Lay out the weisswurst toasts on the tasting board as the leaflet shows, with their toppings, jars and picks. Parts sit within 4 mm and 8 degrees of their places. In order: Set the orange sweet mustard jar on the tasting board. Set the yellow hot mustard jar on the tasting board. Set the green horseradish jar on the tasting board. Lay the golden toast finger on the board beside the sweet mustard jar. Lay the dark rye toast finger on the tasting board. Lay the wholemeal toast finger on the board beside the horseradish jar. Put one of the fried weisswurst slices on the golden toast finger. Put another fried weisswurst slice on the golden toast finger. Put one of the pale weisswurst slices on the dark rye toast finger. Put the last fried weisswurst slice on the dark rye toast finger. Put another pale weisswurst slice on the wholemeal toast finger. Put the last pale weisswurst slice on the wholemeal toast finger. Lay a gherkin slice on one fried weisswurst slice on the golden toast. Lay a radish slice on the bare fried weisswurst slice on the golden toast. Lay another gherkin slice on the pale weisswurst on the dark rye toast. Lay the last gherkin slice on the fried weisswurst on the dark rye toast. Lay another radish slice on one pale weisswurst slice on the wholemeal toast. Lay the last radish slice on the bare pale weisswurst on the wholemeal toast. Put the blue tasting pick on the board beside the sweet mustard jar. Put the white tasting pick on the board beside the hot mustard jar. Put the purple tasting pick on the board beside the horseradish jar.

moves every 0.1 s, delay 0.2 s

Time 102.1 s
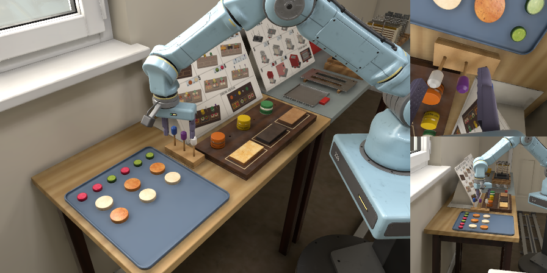C535 R468636445500600500401500517062e536546431

R484534491500497501500
R493528497
R498515500
hold
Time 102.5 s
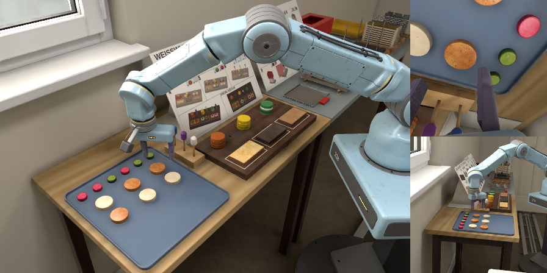C535 R458650440499600501401499511062e529561429

R501500500
hold
R500501500500500500490
R501505500
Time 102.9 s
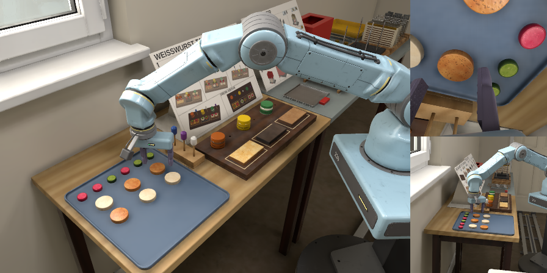C535 R457653440499600501401499511062e529562430

R502511500
R503513500
R503511500
R502507500
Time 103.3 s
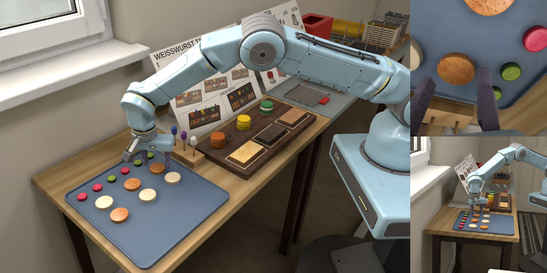C535 R458656440499600501401499511052e528563430

hold
hold
hold
R500500500500500500486
